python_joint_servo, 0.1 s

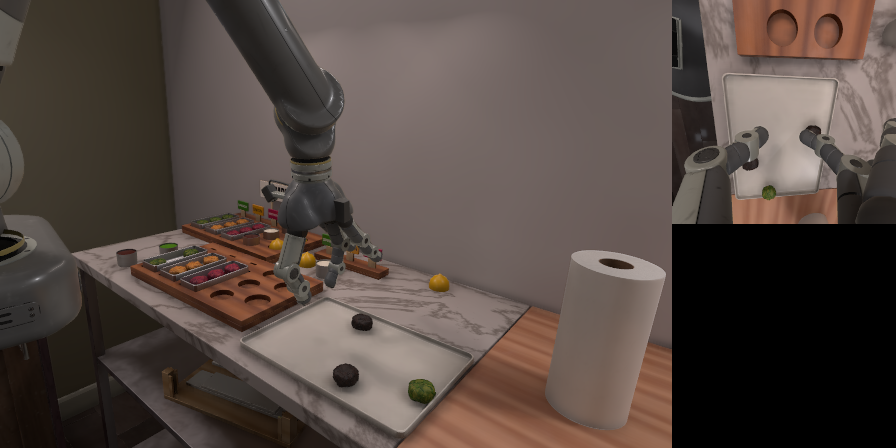R joints 39 18 23 127 -16 36 -31, 484 -117 104, 11 4 -99, 98 17 11, 41, tips 0 -33 176, 30 125 157, 0 31 178, -30 122 160. Torso joints 692. Base. Camera 85 -621 392, 63 73 -28, 76 -65 3
arm.servo_j([0.677, 0.316, 0.404, 2.215, -0.272, 0.630, -0.540])
arm.gripper.move(0.041)
arm.move_thumb(0.000, -0.033, 0.176)
arm.move_index(0.030, 0.125, 0.157)
arm.move_middle(0.000, 0.031, 0.178)
arm.move_ring(-0.030, 0.122, 0.160)
torso.move(0.692)
base.move(0.000, 0.000, 0.000)

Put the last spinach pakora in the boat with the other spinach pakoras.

arm.servo_j([0.728, 0.364, 0.360, 2.132, -0.307, 0.696, -0.617])
arm.move_middle(0.000, 0.032, 0.178)
arm.move_ring(-0.030, 0.125, 0.156)
